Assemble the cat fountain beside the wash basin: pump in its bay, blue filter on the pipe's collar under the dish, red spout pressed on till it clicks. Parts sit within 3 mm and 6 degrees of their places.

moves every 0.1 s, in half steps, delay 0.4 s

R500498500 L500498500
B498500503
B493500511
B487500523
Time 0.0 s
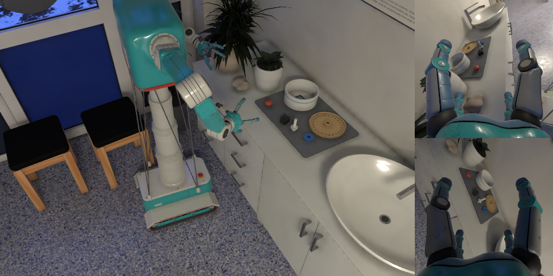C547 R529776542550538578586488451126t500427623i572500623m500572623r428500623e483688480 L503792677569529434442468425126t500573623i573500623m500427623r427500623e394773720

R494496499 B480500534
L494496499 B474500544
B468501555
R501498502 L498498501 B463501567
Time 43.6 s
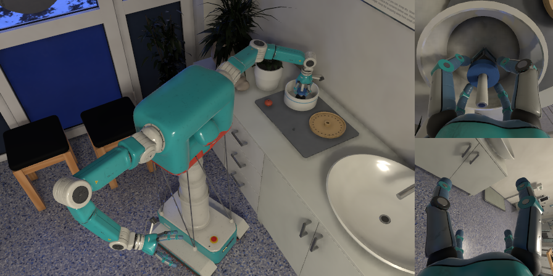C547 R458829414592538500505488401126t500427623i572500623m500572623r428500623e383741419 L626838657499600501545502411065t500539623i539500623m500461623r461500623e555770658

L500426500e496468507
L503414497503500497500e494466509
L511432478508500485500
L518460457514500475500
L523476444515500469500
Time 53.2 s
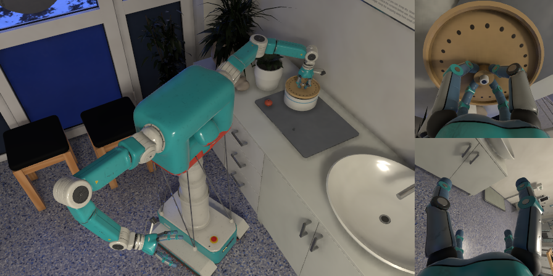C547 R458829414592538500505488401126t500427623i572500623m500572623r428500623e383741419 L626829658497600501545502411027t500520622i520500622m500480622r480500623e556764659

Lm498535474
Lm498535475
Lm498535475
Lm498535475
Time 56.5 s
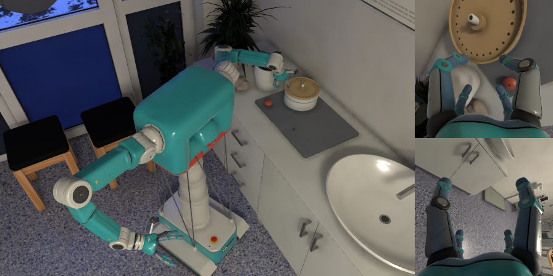C547 R458829414592538500505488401126t500427623i572500623m500572623r428500623e383741419 L595819653538586534548513413072t500542623i543500623m500457623r457500623e510783667

L478552497473500527500
L488552499474500525500
L492546500479500520500
L496536499485500513500
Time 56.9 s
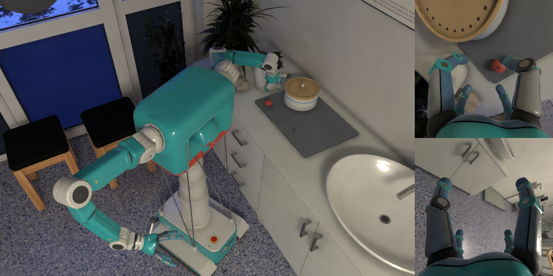C547 R458829414592538500505488401126t500427623i572500623m500572623r428500623e383741419 L583826651521595522545510411072t500542623i543500623m500457623r457500623e504783666

L498524500492500508500
L500512500497500503500
hold
hold
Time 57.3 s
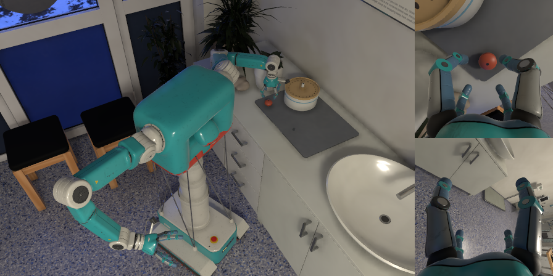C547 R458829414592538500505488401126t500427623i572500623m500572623r428500623e383741419 L579838650503600504544502410072t500542623i543500623m500457623r457500623e506786665

hold
L498512500t500495500i495500500m500505500r505500500
L499528498
L497540497t500495500i495500500
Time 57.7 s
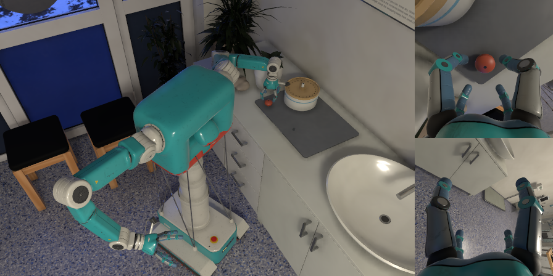C547 R458829414592538500505488401126t500427623i572500623m500572623r428500623e383741419 L579841650500600500544500410072t500542623i543500623m500457623r457500623e508787665

L497544497t500495500i495500500m500505500r505500500
L498536500t500495500i495500500m500505500r505500500
L500522500t500495500i495500500m500505500r505500500e496520491
L500510500t500495500i495500500m500505500r505500500e499514494
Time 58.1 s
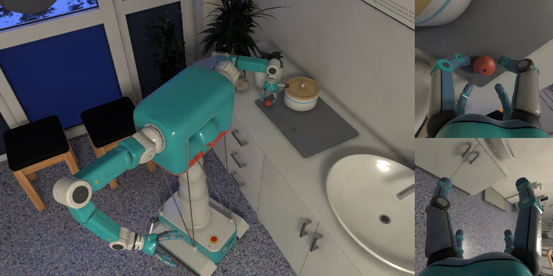C547 R458829414592538500505488401126t500427623i572500623m500572623r428500623e383741419 L579846650500600500544500410064t500538623i539500623m500461623r461500623e507788664

Lt500495500i495500500m500505500r505500500
Lt500495500i495500500m500505500r505500500
Lt500495500i495500500m500505500r505500500
Lt500495500i495500500m500505500r505500500
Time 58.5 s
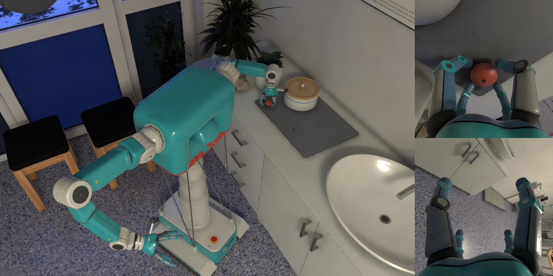C547 R458829414592538500505488401126t500427623i572500623m500572623r428500623e383741419 L578853650500600500544500410054t500533623i534500623m500465623r466500623e507792663

Lt500497500i495500500m500505500r505500500
Lt500498499i498500499m500502499r501500499
Lt500486494i481500492m500519492r519500492
Lt500474486i465500479m500535480r534500480
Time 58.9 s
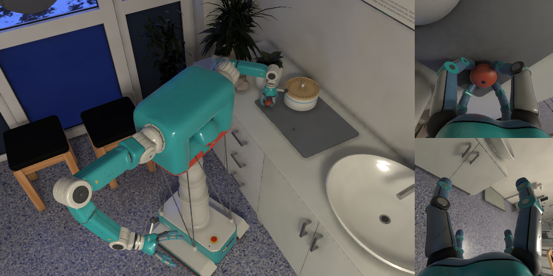C547 R458829414592538500505488401126t500427623i572500623m500572623r428500623e383741419 L579853650500600500544500410044t500527623i529500623m500470623r471500623e507793662

Lt500468480i457500469m500543470r542500470
Lr541500471
Li459500471
L500494500
L500476500
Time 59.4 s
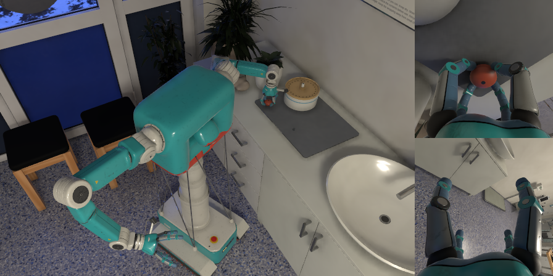C547 R458829414592538500505488401126t500427623i572500623m500572623r428500623e383741419 L578853650500600500544500410039t500525623i526500622m500473622r474500622e507793663

L502452500
L506426501
L512408503
L523400505
L537402507
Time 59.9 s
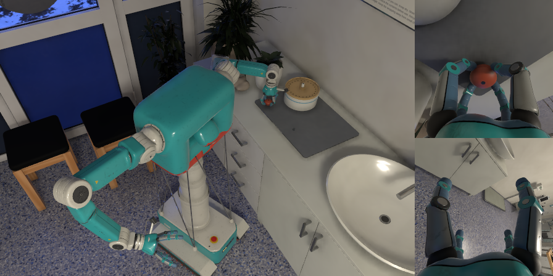C547 R458829414592538500505488401126t500427623i572500623m500572623r428500623e383741419 L578851650500600500544500410038t500525622i526500622m500473622r474500622e507792663

L557416509e566470509
L573432511501500502500e581472504
L589454514e589474498
L599474517e594470491
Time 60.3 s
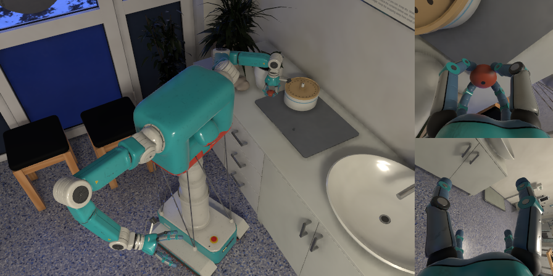C547 R458829414592538500505488401126t500427623i572500623m500572623r428500623e383741419 L581833650500600500544500410038t500525622i526500622m500473622r474500622e510784667

L600490519e593450489
L601498517502500500500
L593500515
L581500513500500500500
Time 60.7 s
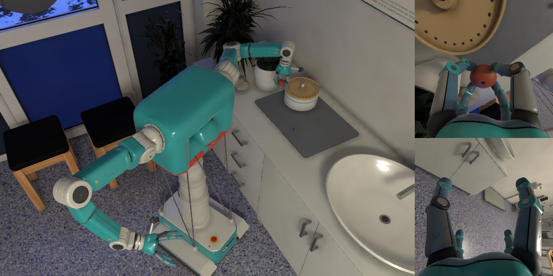C547 R458829414592538500505488401126t500427623i572500623m500572623r428500623e383741419 L596818653499600501544501410038t500525622i526500622m500473622r474500622e527777668

L553508510
L527514506
L509510504
hold
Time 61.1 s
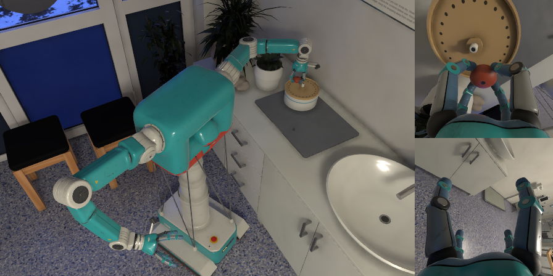C547 R458829414592538500505488401126t500427623i572500623m500572623r428500623e383741419 L618817656498600501544502410038t500525622i526500622m500473622r474500622e547768663

hold
hold
hold
hold
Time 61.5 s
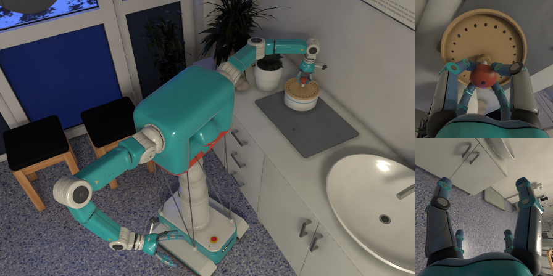C547 R458829414592538500505488401126t500427623i572500623m500572623r428500623e383741419 L626819658498600501544502410038t500525622i526500622m500473622r474500622e554767659

L498500500
hold
hold
hold
L500500498
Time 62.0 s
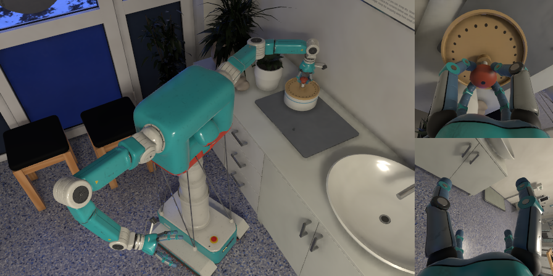C547 R458829414592538500505488401126t500427623i572500623m500572623r428500623e383741419 L626819658498600501544502410038t500525622i526500622m500473622r474500622e554767660

L500504498
L500508498502498500500
L500508500
L500508500
L500508502
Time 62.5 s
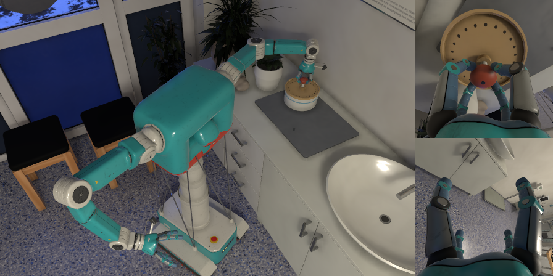C547 R458829414592538500505488401126t500427623i572500623m500572623r428500623e383741419 L626820657498600501544502410038t500525622i526500622m500473622r474500622e554768660

L500508500
L500508500
L500508500
L500508500
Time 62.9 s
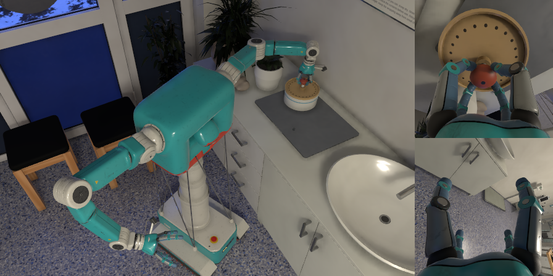C547 R458829414592538500505488401126t500427623i572500623m500572623r428500623e383741419 L626822657498600502545503411038t500525622i526500622m500473622r474500622e554768659

L500508500
L498512501
L498516501
L498520501
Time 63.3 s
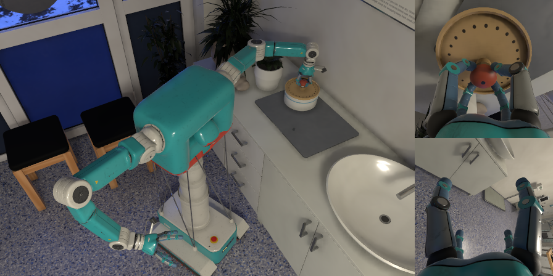C547 R458829414592538500505488401126t500427623i572500623m500572623r428500623e383741419 L626824657498600502545503411038t500525622i526500622m500473622r474500622e554769659

L497524503
L497528503
L497530503
L497534503
